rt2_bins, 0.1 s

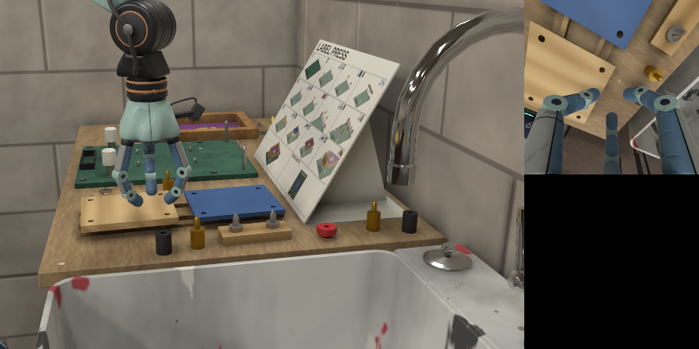R 375 -82 75, 0 2 -100, 23 -97 -2, 38, tips 0 -27 147, 24 13 146, -23 14 146. Base. Camera 543 -974 391, 0 95 -30, 100 0 1

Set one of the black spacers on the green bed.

0 132 117 123 128 128 126 187 128 128 128 128 128 128 128 128 128 128 128 128
